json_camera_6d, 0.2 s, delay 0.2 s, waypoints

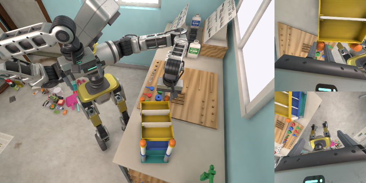R -198 -44 593, 4 62 78, -85 43 -30, 110. L 150 31 768, 4 62 79, -98 -12 14, 25. Base. Camera 929, -4 -62 -78
{"right": {"position": [-0.198, -0.044, 0.593], "rotation": [0.524, 0.655, -0.544, -0.850, 0.434, -0.298], "gripper": 0.110}, "left": {"position": [0.150, 0.031, 0.768], "rotation": [-0.181, 0.779, -0.600, -0.983, -0.119, 0.142], "gripper": 0.025}, "base": [0.000, 0.000, 0.000]}

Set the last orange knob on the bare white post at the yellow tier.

{"right": {"position": [-0.198, -0.045, 0.593], "rotation": [0.524, 0.655, -0.544, -0.850, 0.434, -0.298], "gripper": 0.110}, "left": {"position": [0.150, 0.034, 0.772], "rotation": [-0.178, 0.777, -0.603, -0.983, -0.114, 0.143], "gripper": 0.000}, "base": [0.000, 0.000, 0.000]}
